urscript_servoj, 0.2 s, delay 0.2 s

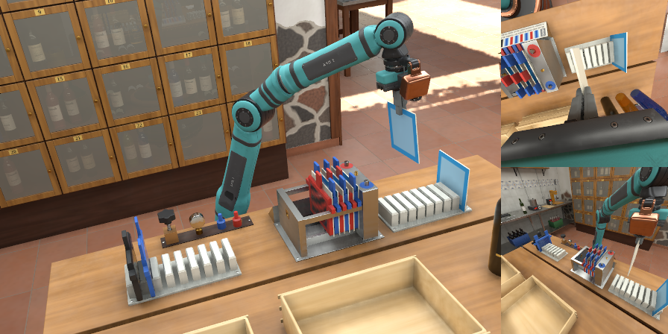R joints -55 14 50 0 110 43, 460 561 1258, 6 9 -99, -20 98 7, 2. Base. Camera 1771 101 1829, -89 1 -46, 7 99 -12
servoj([-0.9530, 0.2425, 0.8799, -0.0002, 1.9116, 0.7515])
rq_move(250)
set_base([0.000, 0.000, 0.0000])

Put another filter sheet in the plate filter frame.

servoj([-0.8226, 0.1120, 1.0197, 0.0120, 1.9111, 0.6243])
rq_move(255)
